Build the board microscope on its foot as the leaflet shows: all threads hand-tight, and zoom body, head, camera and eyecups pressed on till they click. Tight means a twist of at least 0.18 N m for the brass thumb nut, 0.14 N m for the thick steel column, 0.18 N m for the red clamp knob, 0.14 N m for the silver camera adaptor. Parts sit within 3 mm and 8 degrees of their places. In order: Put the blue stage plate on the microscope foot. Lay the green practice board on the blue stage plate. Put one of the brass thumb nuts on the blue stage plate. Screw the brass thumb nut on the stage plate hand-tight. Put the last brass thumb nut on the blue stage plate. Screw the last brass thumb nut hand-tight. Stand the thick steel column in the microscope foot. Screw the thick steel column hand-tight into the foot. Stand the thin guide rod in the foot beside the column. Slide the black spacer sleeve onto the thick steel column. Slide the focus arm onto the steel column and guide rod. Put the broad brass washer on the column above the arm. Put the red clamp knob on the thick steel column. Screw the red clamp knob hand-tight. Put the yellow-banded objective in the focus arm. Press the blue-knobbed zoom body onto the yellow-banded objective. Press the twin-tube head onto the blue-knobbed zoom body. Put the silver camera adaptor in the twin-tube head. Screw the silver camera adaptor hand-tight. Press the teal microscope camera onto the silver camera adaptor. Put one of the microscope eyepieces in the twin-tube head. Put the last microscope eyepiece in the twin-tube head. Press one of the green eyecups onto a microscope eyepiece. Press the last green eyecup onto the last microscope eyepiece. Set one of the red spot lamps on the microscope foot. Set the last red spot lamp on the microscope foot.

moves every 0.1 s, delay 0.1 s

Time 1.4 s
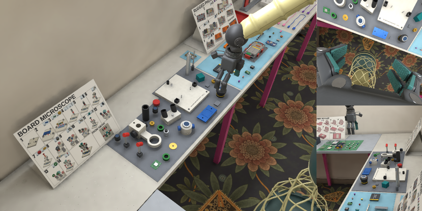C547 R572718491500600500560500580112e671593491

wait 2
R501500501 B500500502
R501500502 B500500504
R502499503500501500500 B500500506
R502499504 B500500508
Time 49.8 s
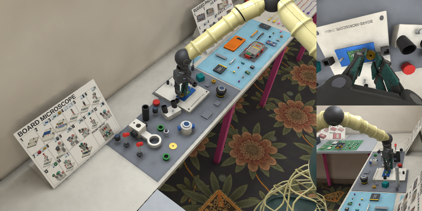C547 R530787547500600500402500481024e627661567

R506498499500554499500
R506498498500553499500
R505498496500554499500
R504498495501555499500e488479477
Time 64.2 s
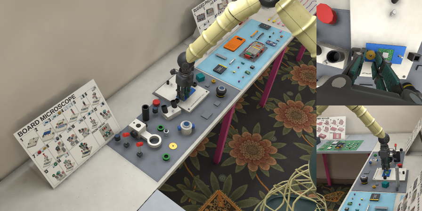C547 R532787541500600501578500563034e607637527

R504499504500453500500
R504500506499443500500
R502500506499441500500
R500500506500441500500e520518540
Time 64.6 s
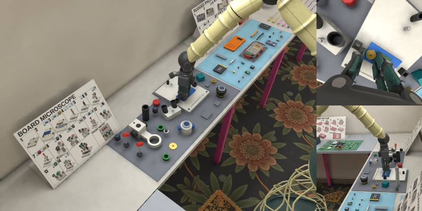C547 R533787543500600500520500598030e614641541

R499499506500441500500e519521538
R498500506500443500500e517522534
R497500505500444500500e515522529
R495500503500444500500e513522526
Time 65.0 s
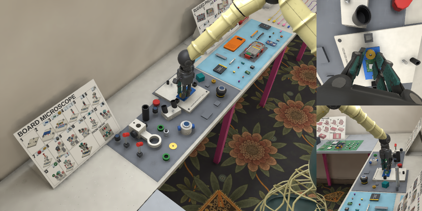C547 R533787546500600501437500578030e622650556

R495500502500444500500
R495500501500445500500
R494500500499446500500
R494500499499447500500e507520516
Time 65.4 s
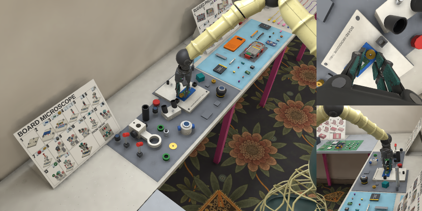C547 R531787547501600501400500505030e625659564

R495499498500447501500e506519514
R495500497500446501500e505516511
R496500495500446500500e503516509
R497499495500453500500e503513508
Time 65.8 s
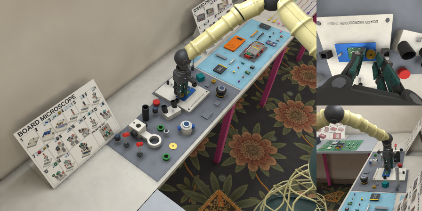C547 R528787546500600501427500431030e627667570

R498499497500473500500
R500500499500498500488
R502500501500526500500
R503499503500545500500e499489494
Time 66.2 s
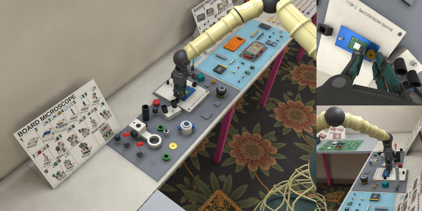C547 R528787545500600501447501415025e627667570

R505499503500553500500
R505499502500554500500
R506499501501554500500e496483489
R506499500501553500490
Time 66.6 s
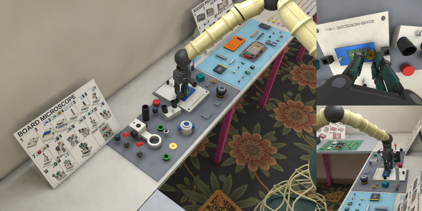C547 R530787547500600500402500478024e626660566

R506499499500554500500
R506499498500555499500
R505499497500556499500e489479478
R504499496500556499500e488479476
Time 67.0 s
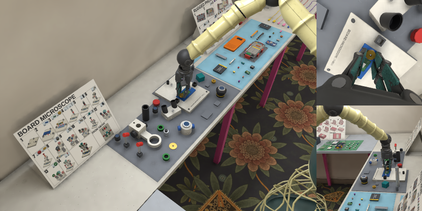C547 R532787546500600500418500557024e623651558

R504499495500556499500e486479472
R502499494501558499500e484479468
R501499493501558499500
R500499493501558500500
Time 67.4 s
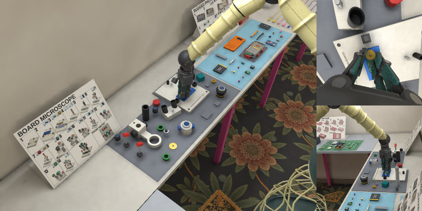C547 R533787544500600500490500599024e616643545

R498499493501559500500
R497499494500559499500e480488461
R497499496500547499500e484492470
R498499498501524500500e492496484
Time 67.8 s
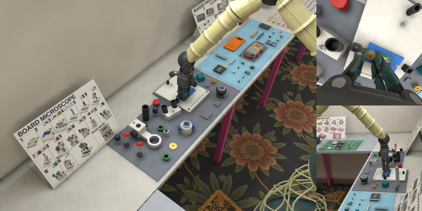C547 R532787542500600500569500572024e608638529

R499499499501507500500
hold
hold
R500499500500500500514
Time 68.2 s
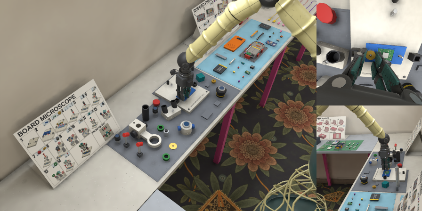C547 R532787542500600500578500563024e607637528

R500499500500496500506
R502499501500477500500
R504500503500457500500
R504500505500448500500
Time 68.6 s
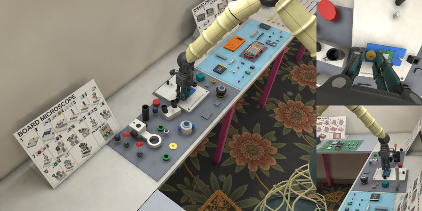C547 R533787542500600501561500579030e610639534

R502500506500447500500
R500499505500446500500e519516537
R499499505500446500500e519519536
R499500506500447500500e517520532
